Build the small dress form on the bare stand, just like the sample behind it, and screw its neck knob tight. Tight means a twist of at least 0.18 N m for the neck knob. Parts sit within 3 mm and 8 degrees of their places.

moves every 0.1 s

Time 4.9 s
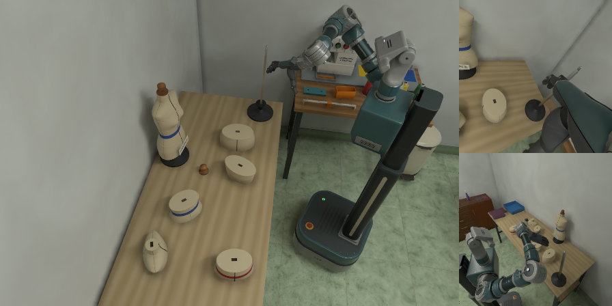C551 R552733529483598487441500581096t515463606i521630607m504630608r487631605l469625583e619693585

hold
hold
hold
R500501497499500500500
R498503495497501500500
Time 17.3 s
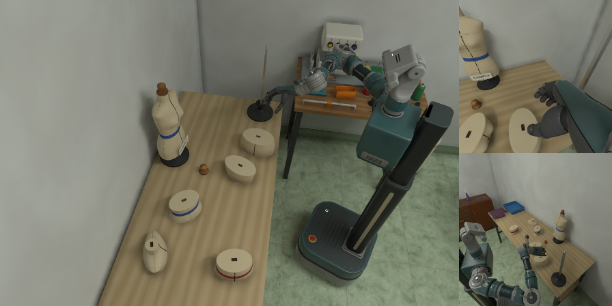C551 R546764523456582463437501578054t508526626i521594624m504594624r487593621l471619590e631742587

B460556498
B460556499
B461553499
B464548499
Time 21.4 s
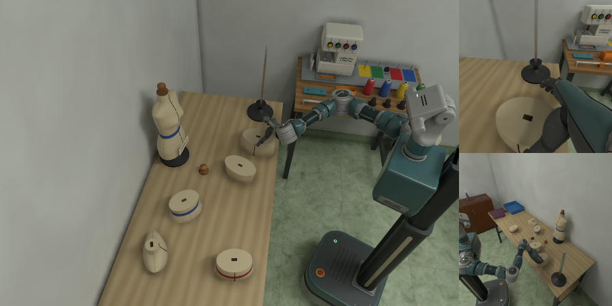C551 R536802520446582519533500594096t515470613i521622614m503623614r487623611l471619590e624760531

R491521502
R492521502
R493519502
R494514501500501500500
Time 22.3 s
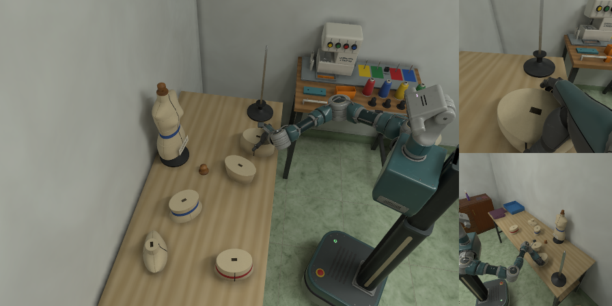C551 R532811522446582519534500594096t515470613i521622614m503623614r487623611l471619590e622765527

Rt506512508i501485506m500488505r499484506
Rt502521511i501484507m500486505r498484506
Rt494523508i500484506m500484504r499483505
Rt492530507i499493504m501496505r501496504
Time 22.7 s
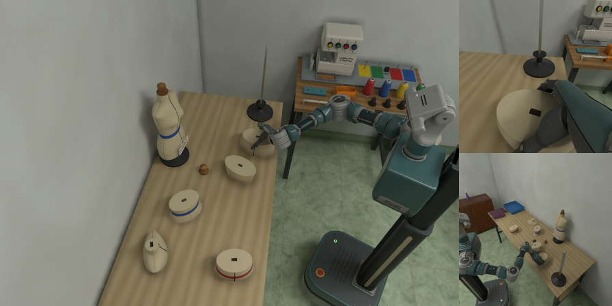C551 R533811522446582519534500594096t519483621i522608621m503611620r486611617l471619590e622765527

Rt487540506i499488504m501491505r501489504
Rt482538503i499483503m500485502r501483503
Rt482533502i499479504m500480502r501479503
Rt483535502m501480501
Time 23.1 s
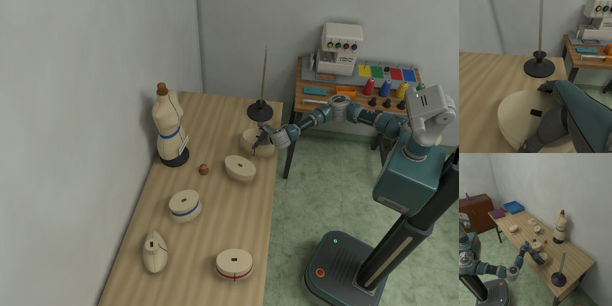C551 R532810522446582519535501594096t511489622i521607622m503611622r486611618l471619590e622765527

R502503498501499500500t489536503i500482503m501483501
Rt490539503i499485502r501482503
Rt491539504i499487502m501486501r501483503
Rt492537504m500486501
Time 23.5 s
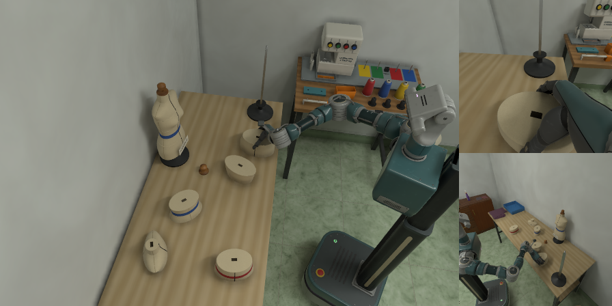C551 R532810522445582519535502594096t509488622i521605622m503609622r486610618l471619590e622765528

R502497498
R503485498502498499500e499490503
R506470499502495499500e505482510
R513456501502490500500e517477520
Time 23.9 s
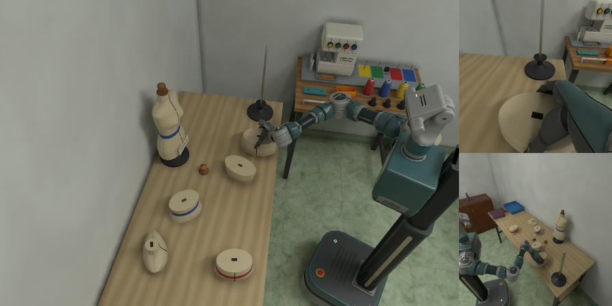C551 R533805521446582518532500595096t503488621i521605622m502610622r485610618l471619590e623762529

R522451502501483500500e531476528
R529451503500477501500e546475534
R533452504500473501500e556474534
R535454504500471500500
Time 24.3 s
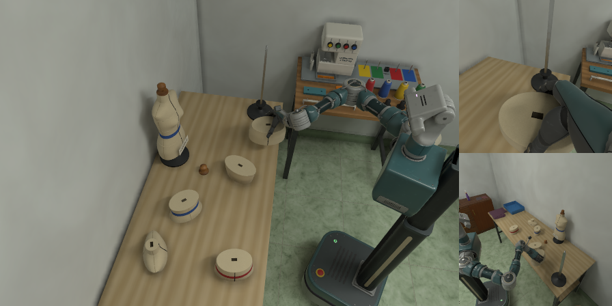C551 R543787523442582501503501600096t503488621i521605622m502610622r485611618l471619590e640752542

R535454503500471500500
R534455503500471500500
R534456503500471500500
R533456504500471499500
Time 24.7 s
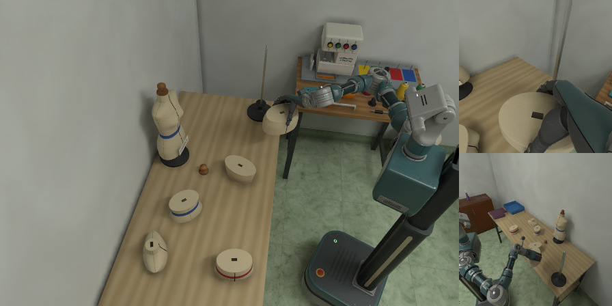C551 R557769524447582478463501593096t503488621i521605622m502610622r485611618l471619590e665744550

R532456504500471500500
R531457504500472500500
R530459503500473500500
R529459503500474499500
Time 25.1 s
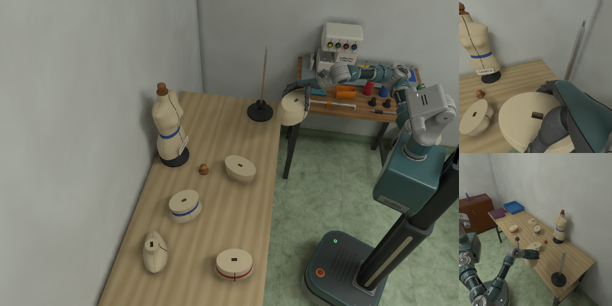C551 R570753525459582459431502572096t502488621i521605622m502610622r485611618l471619590e683740550

R528459503500474499500e521491497
R529459503500473499500
R529460503500473499500
R528462502500475500500
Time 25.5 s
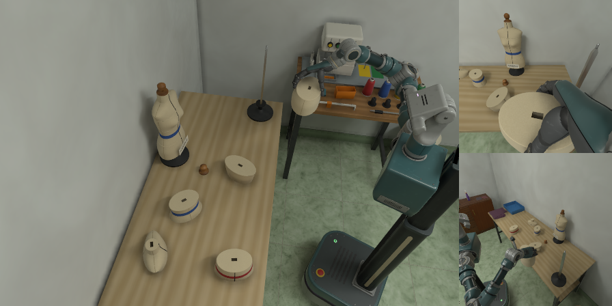C551 R583737526478582447409503542096t502488621i521605622m502610622r485611618l471619590e689736549

R523467501500478500500
R517475500500483499500
R510485499500490499500
R505493498
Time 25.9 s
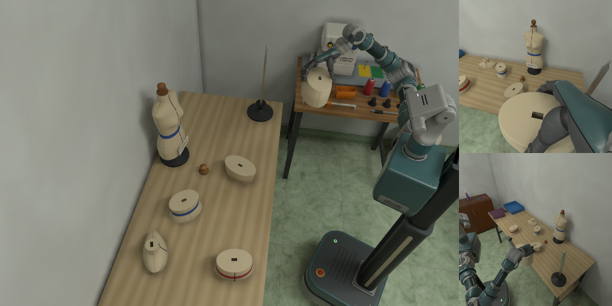C551 R590726527491581442402503519096t502488621i521605622m502610622r485611618l471619590e686735549

R502498498500499500500
hold
hold
hold
hold
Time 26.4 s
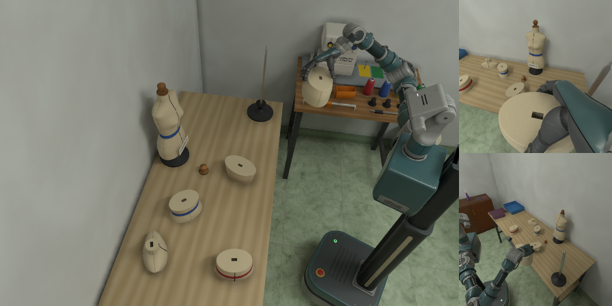C551 R591726527492581442402503518096t502488621i521605622m502610622r485611618l471619590e686735549

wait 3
B503498500
B510493500
R500499499 B520484500
B531476500
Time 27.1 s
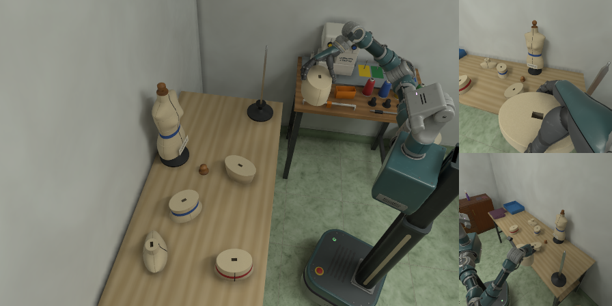C551 R589726530492581442402503518096t502488621i521605622m502610622r485611618l471619590e685735553

B541468500
B548463499
B552460499
B553459500
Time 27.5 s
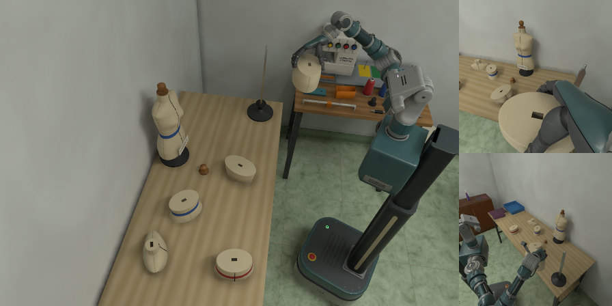C551 R582727553492581442402503519096t502488621i521605622m502610622r485611618l471619590e677735575

B553460500
B550462500
B544467499
B536472500
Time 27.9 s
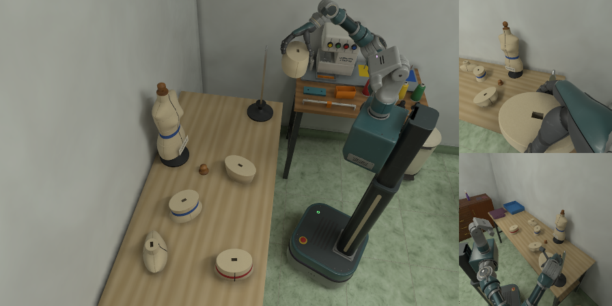C551 R572727577492581442402503518096t502488621i521605622m502610622r485611618l471619590e669735599

B527479500
B516487500
hold
hold
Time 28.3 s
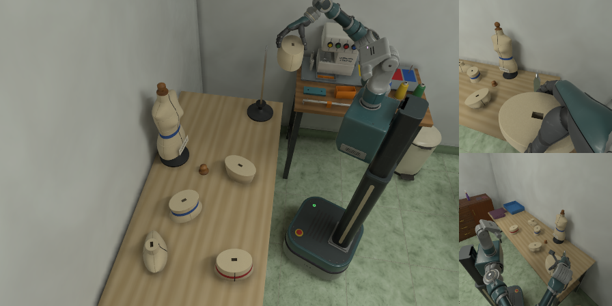C551 R569726587492581442402503518096t502488621i521605622m502610622r485611618l471619590e665735609

hold
hold
hold
hold
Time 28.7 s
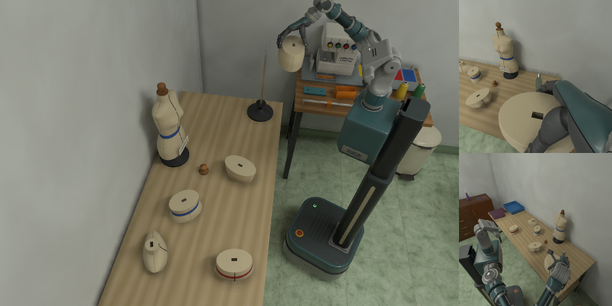C551 R570726586492581442402503519096t502488621i521605622m502610622r485611618l471619590e666735608

hold
hold
R497486498
R494474498500501499500
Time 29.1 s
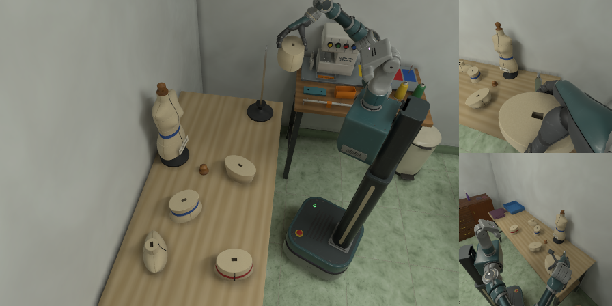C551 R569725586492581442402503519096t502488621i521605622m502610622r485611618l471619590e664734608

R489459498
R486452497499501498500
R481449497
R476455496499501499500
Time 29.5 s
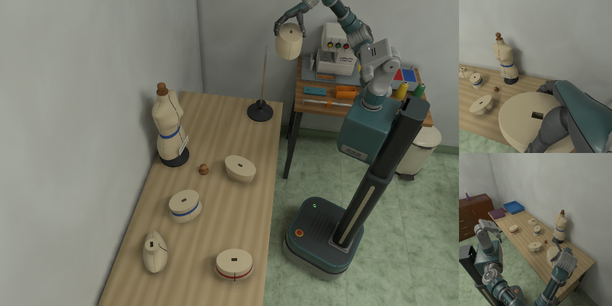C551 R564708586493581441402506520096t502488621i521605622m502610622r485611618l471619590e650726608

R466468496500501499500e462474490
R458482495
R455493495
R458499495
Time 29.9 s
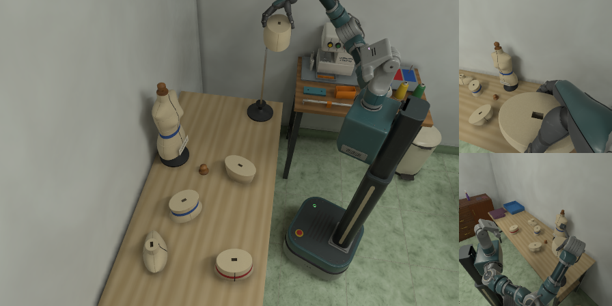C551 R548699584494581441402507520096t502488621i521605622m502610622r485611618l471619590e634717603

R471504496
R484509497
R495511498
R500511499
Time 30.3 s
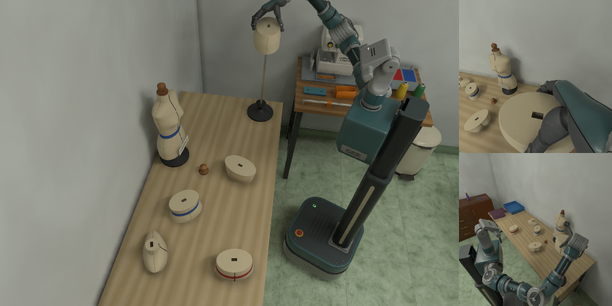C551 R539703583494581441402507520096t502488621i521605622m502610622r485611618l471619590e629717602

R501509498
R501508498
R500504498
hold
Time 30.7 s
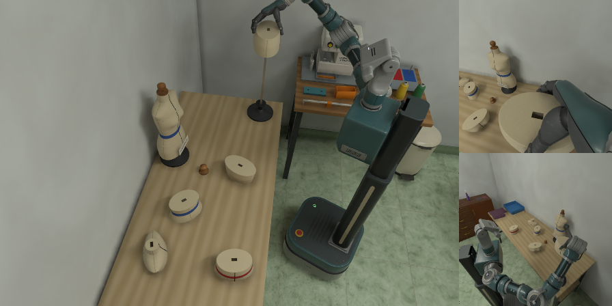C551 R539706584493581441402507521096t502488621i521605622m502610622r485611618l471619590e630720603

hold
R501498498
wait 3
R501498497
hold
hold
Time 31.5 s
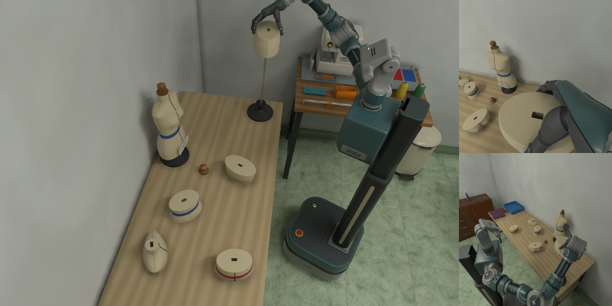C551 R539706583493581441402507520096t502488621i521605622m502610622r485611618l471619590e630720603

hold
R501505498
R501513498
R501519499e509511505
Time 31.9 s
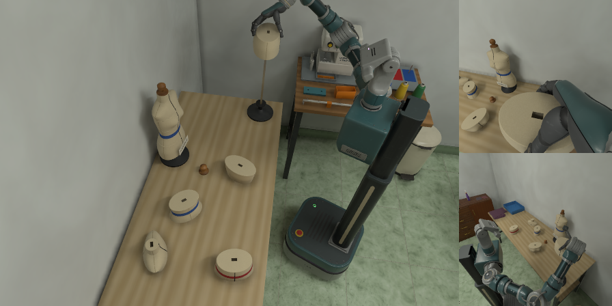C551 R539710583493581441402507521096t502488621i521605622m502610622r485611618l471619590e631722604

R501520499e509511505
R501527498e511516506
R501536497e512522506
R501546498e514527507
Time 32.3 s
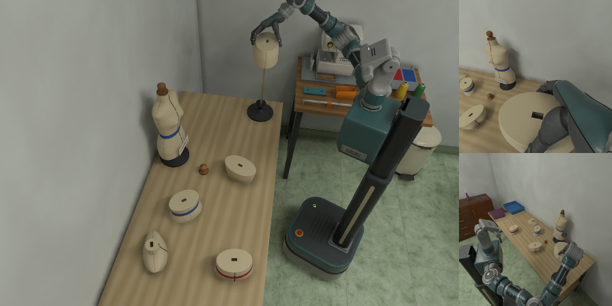C551 R539723583493581441402506521096t502488621i521605622m502610622r485611618l471619590e635728606

R501551498e515527506
R501553498e517525506
R501554498e516525504
R501553498e515523503
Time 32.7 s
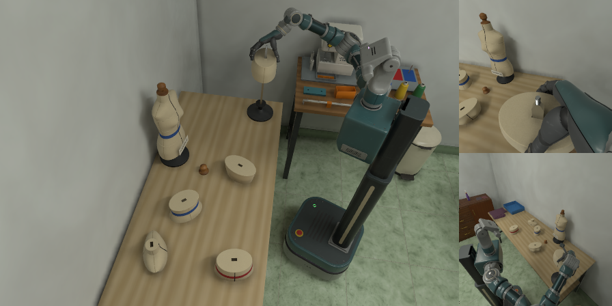C551 R539745583493581441402506521096t502488621i521605622m502611622r485611618l471619590e642738608

R501556498e513525501
R501554498e513521501
R501554498500500500500
R501555498
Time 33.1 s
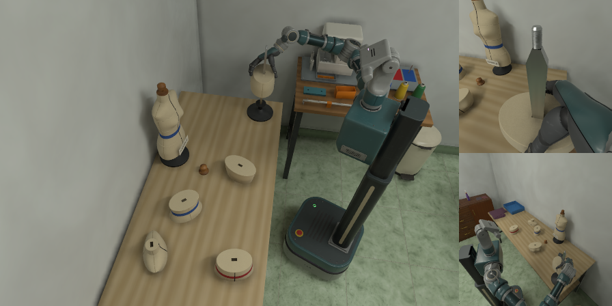C551 R539767583493580441402507520096t502488621i521605622m502611622r485611618l471619590e647747609

R501553497
R502549497
R502543498
R501532498
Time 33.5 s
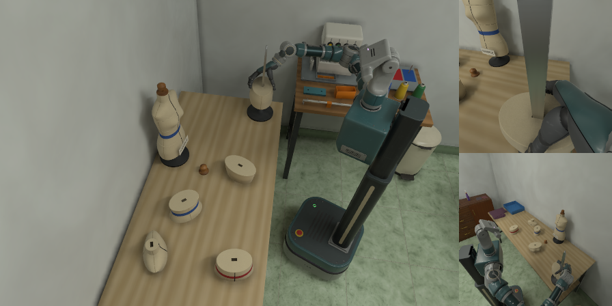C551 R540786583493580441402507520096t501488621i521605622m502611622r485612618l471619591e650755608

R501523498
R501515498
R501512498
hold
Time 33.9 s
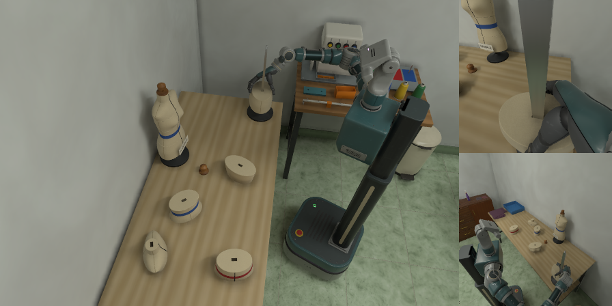C551 R540792583493581441402506520096t501488621i521605622m502611622r485611618l471619591e650757608

R501503498
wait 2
Rt504517505i500493501m500492501r501491502
R501499498t499500500i499500500m500500501r500500501
R501498498t500499499i500501499m500501499r500501499l500501499e500497500
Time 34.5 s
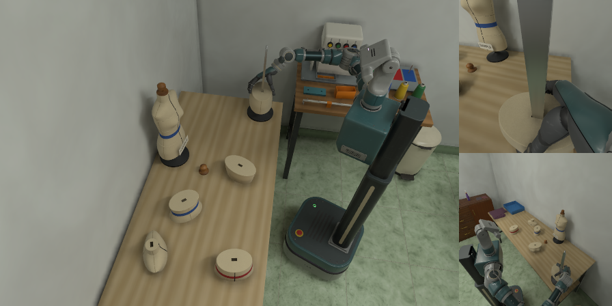C551 R540793583493581441402507520096t503487621i521606621m502611621r485612617l471619591e650758608

R501495500t498499499i500502499m500501499r500502499l499502498e500494501
R503487507t499498498i500502499m500502498r500502498l499503497e501494501
R505478516t500497498i500503499m500503498r500502498l499503497e502494501
R508473529t501496497i500503498r500502498l500501499e504493501
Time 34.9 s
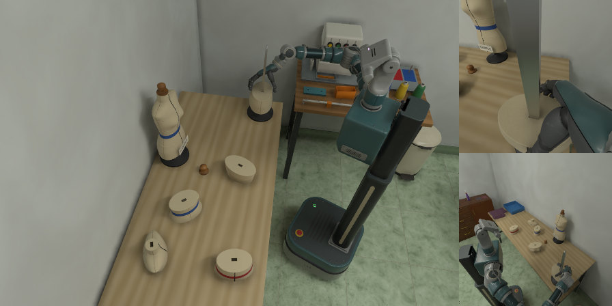C551 R541788586493581441402507521096t501486619i521609620m502614620r485615616l470622588e651755608

R510472537t507493498i500505498m501501500r501502499l501499501e504492501
R509469540t509493499i500505499r502501501l501497503e498488502
R505461534t510495500m502501501l501496504
R497454519t507498500m501501500l501496504
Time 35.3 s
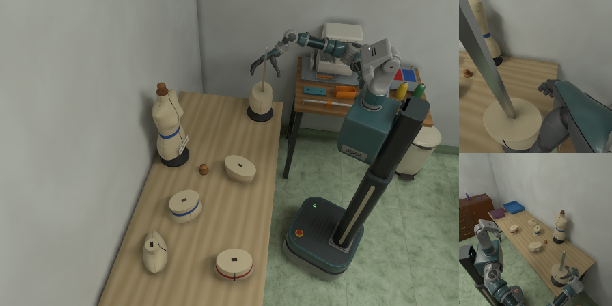C551 R544775602493580441402507521096t510479617i521615619m503615620r487617615l471619590e651751609

R491448504i500501500l501496504
R487446494t503500500l500496504
R487445492l500497503
R486445492
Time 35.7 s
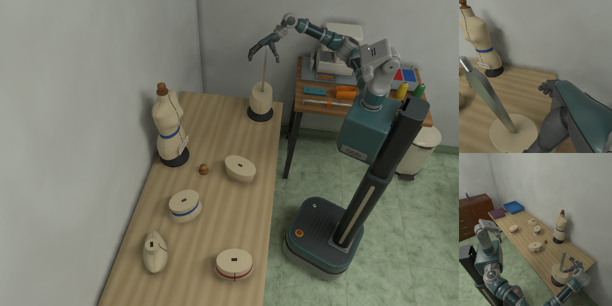C551 R539754602493580441402507520096t515478617i521616618m504616620r487616616l472614595e642743608

R486445493e473472495
R486446492e473470493
R487446492e472469491
R487446492e470469488
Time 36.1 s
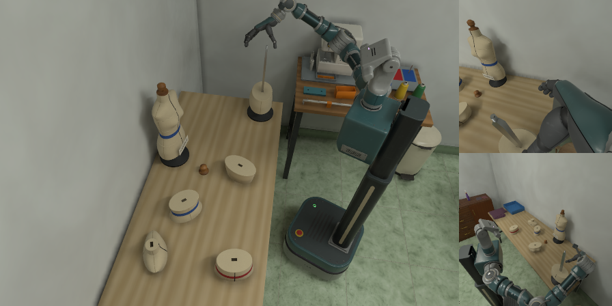C551 R534733600493580441402507520096t515478618i521616618m504616620r487616616l472614595e632732606

R487446492e470467485
R488450492e472468483
R489455493e474469481
R491465495
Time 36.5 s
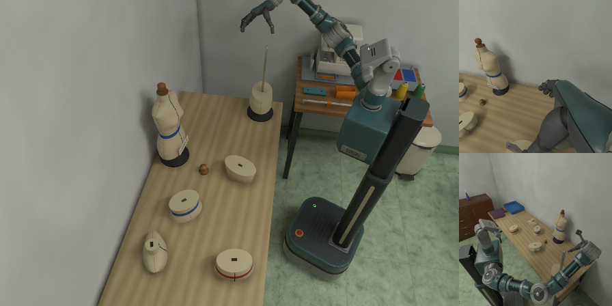C551 R529712597493580441402507520096t515478618i521616618m504616620r487616616l472614595e621719599

R494477495
R498489497
hold
hold
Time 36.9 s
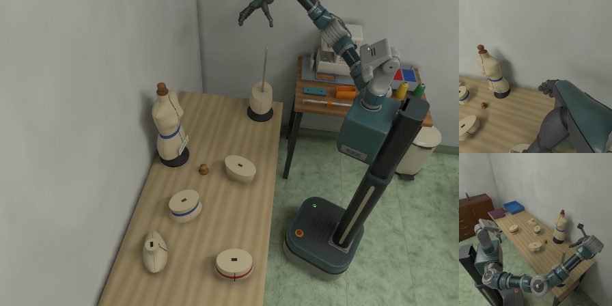C551 R527706597493581441402507520096t515478618i521616618m504616620r487616616l472614595e617714596

hold
hold
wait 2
B500501504
B500501512
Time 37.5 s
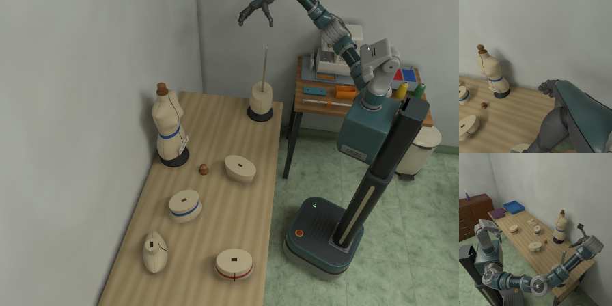C551 R527706596493580441402507520096t515478618i521616618m504616620r487616616l472614595e617714596

B501502522
B502502531
B503503539
B503503547
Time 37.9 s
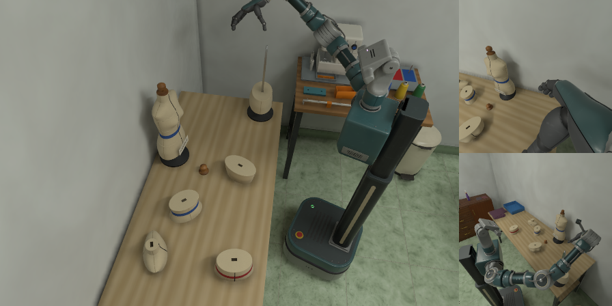C551 R517706586498580441401507513096t515478618i521616618m504616620r487616616l472614595e607714593

B504504555
B504504562
B504505568
B504505573
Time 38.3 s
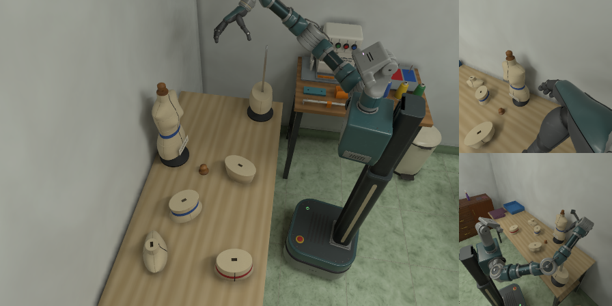C551 R499706563508580441400507496096t515478618i521616618m504616620r487616616l472614595e586714584

B505505578
B505505582
B505506586
B505507588
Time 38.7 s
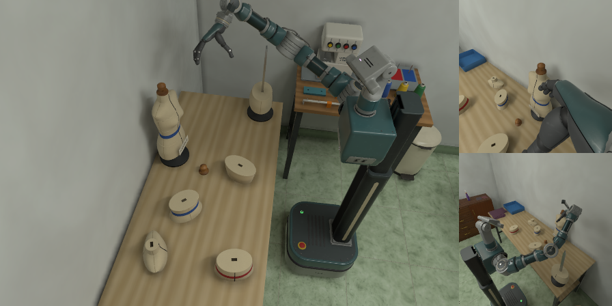C551 R481706527521580445404507473096t515478618i521616618m504616620r487616616l472614595e562714567

B506507589
B506506589
B506506588
B505506586
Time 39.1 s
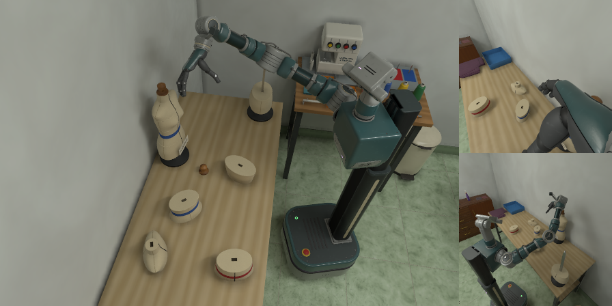C551 R472706484534581452414507450096t515478618i521616618m504616620r487616616l472614595e540714543

B505506583
B504506580
B505505576
B504505571
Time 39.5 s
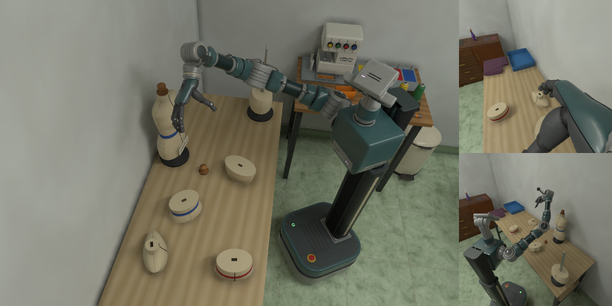C551 R473706444544581461427507432096t515478618i521616618m504616620r487616616l472614595e526714517

B504504565
B503504558
B503503550
B503503542
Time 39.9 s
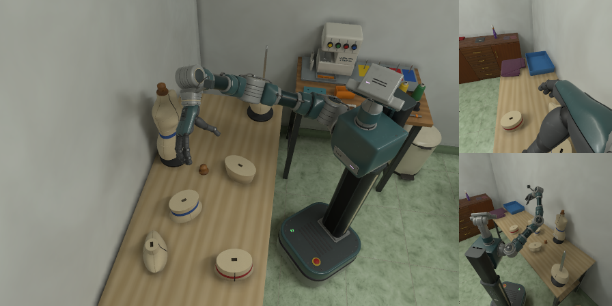C551 R479706415550581469440507421096t515478618i521616618m504616620r487616616l472614595e519714496

B503502534
B502502526
B501501517
hold
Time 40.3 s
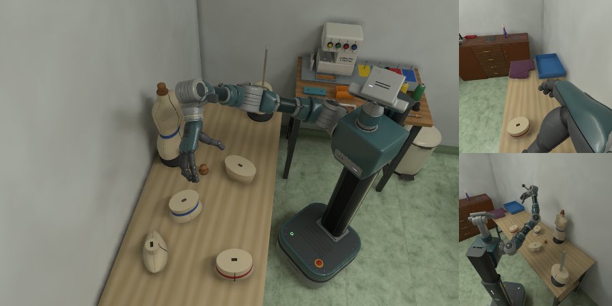C551 R484706402553581473446507416096t515478618i521616618m504616620r487616616l472614595e517714485

hold
hold
hold
hold
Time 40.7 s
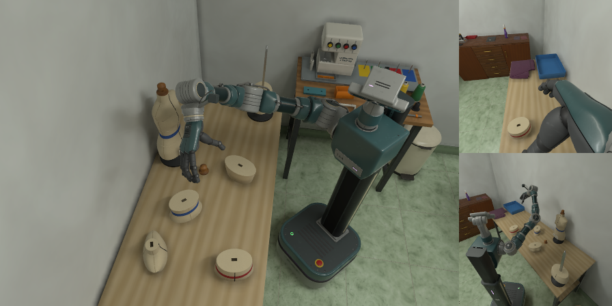C551 R484706402553580473446507416096t515478618i521616618m504616620r487616616l472614595e517714485

hold
hold
hold
R498512503502495503500
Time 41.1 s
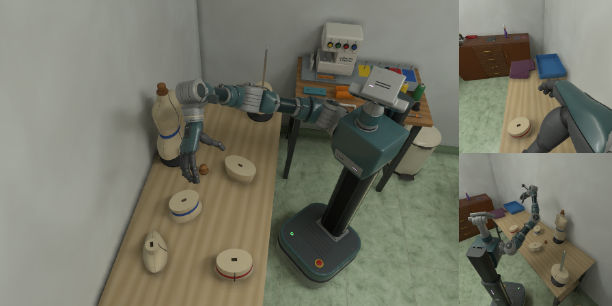C551 R484706401553581473446507416096t515478618i521616618m504616620r487616616l472614595e517714485

R493526507503490507500
R487540511504486510500
R484547514504483512500
R483551515505481514500
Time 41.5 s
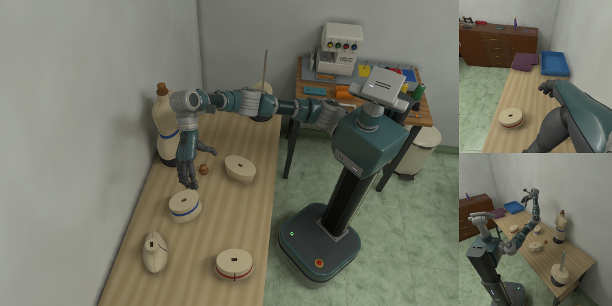C551 R479721406546588486461505408096t515478618i521616618m504616620r487616616l472614595e515719485

R484552514504481515500
R484551514503481515500e496519504
R484552516502481515500e496520508
R484552517501481515500
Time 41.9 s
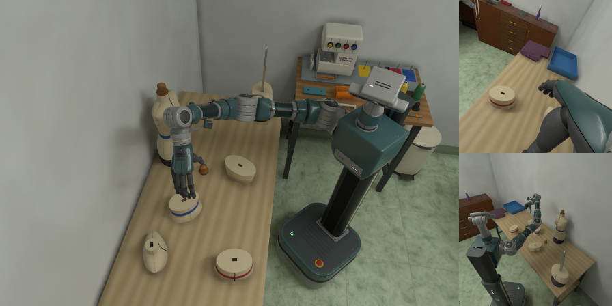C551 R471742413529596500486504401096t515478618i521616618m504616620r487616616l472614595e513728487

R485552516500481515500
R484552516499481515500
R484552516498481515500
R484552517497481514500
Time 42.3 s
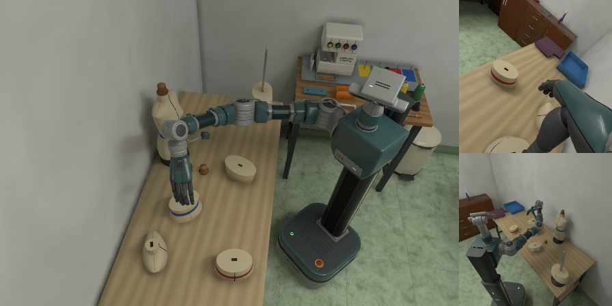C551 R463764419509600504512503401096t515478618i521616618m504616620r487616616l472614595e512738492

R484552518496481514500e501525512
R484552518495482514500e501524512
R484552518494482514500e501522510
R485550517494482513500
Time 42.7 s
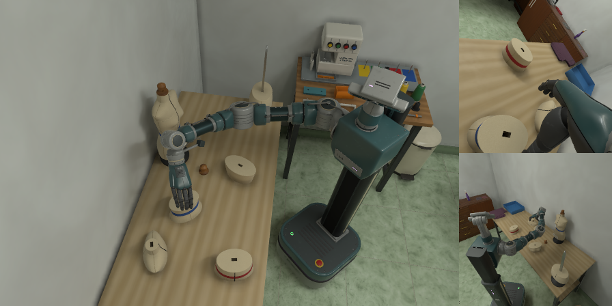C551 R455785426490599497537501407096t515478618i521616618m504616620r487616616l472614595e512748497

R486545515494484512500
R490534512495488509500
R493523508496492506500
R498511504498495503500
